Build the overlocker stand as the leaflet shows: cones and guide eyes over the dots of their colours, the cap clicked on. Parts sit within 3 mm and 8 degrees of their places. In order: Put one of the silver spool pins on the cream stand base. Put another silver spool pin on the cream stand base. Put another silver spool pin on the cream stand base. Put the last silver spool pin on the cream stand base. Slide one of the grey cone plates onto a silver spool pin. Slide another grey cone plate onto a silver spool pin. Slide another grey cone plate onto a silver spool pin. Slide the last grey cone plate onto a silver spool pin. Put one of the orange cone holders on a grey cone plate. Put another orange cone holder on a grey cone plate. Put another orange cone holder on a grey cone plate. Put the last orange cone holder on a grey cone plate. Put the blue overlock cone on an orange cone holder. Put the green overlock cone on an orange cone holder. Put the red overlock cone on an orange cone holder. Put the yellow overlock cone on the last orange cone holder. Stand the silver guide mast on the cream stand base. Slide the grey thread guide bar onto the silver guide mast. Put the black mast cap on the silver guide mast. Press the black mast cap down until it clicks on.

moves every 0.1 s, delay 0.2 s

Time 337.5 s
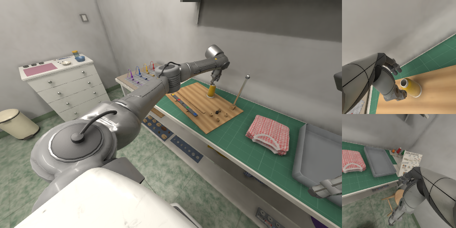C545 R579560259500600500599500490104t509490633i525612635m507613635r489613631e617480215 L580606437500600500438500421055t513485634i526414635m507413635r489457571e497560358

L498511498
L497518498
L498522498500500499500t500498500i500502500m500501500
L499520498t501494500i500505500m500505500
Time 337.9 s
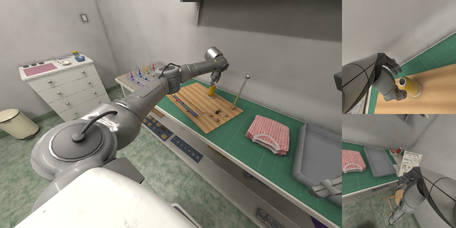C545 R579560259500600500599500490104t509490633i525612635m507613635r489613631e617480215 L579610437500600500438500421055t513485634i526414635m507413635r489457571e497563358

L499515497
L499507497t501495500i500505500m500505500
Lt501496500i500505500m500504500
Lt501496500i500505500m500504500
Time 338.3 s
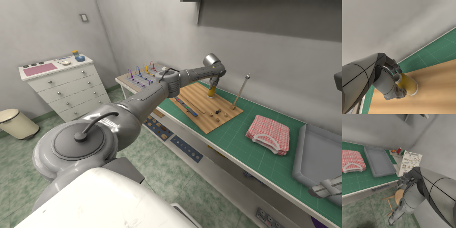C545 R579560259500600500599500490104t509490633i525612635m507613635r489613631e617480215 L579617437500600500438500421045t514479634i526419635m507418635r489457571e497566358

Lt501496500i500501500m500504500
Lt500501500i500499500m500504500
Lt500499500i500502500m500500501
Lt501493498i499505499m500502499r500500499
Lt501486498i499507499m500504499r500500497
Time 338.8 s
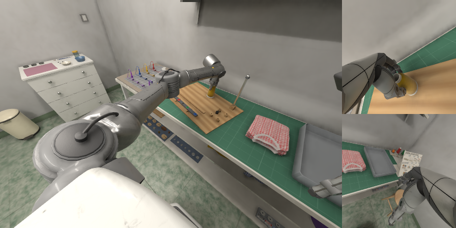C545 R579560259500600500599500490104t509490633i525612635m507613635r489613631e617480215 L579617437500600500438500421041t514479634i526420636m507422636r489457571e497567358

Lt501486497m500505498
Lt501487498i499507499r500500497
Lt501487497m500506498r500500497
Lt501487497i499508498r500500497
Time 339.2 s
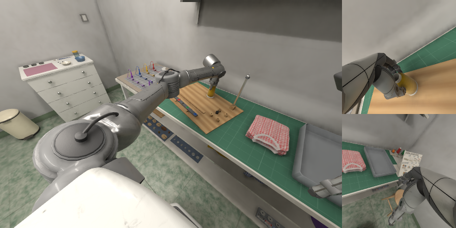C545 R579560259500600500599500490104t509490633i525612635m507613635r489613631e617480215 L579617437500600500438500421038t514476634i526421636m507422635r489457568e497567358

L499497498t501486497r500500497
L499490496t501486497r500499497
L499482492t501486497r500499497e496491504
L499476480t501486497r500499497e484490509
